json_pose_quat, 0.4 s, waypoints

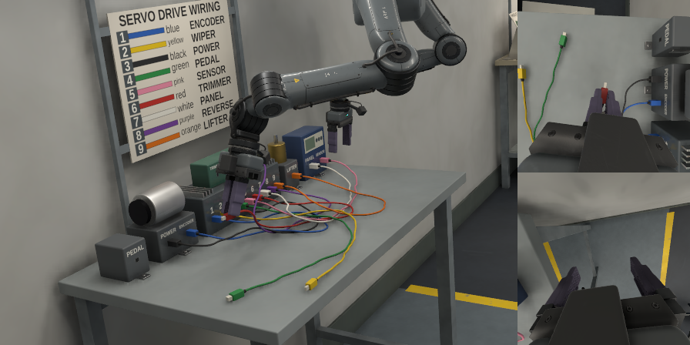R 221 -238 847, 9 -2 -100, -29 -96 -1, 94. L 303 673 942, 20 38 -90, 88 -48 0, 11. Base. Camera -197 2014 1411, 29 -92 -27, -96 -27 -11
{"right": {"position": [0.221, -0.238, 0.847], "rotation": [0.002, 0.988, -0.149, 0.047], "gripper": 0.094}, "left": {"position": [0.303, 0.673, 0.942], "rotation": [0.114, -0.840, -0.497, -0.188], "gripper": 0.011}, "base": [0.000, 0.000, 0.000]}

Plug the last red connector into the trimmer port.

{"left": {"position": [0.307, 0.604, 0.954], "rotation": [0.066, -0.928, -0.303, -0.204], "gripper": 0.000}}
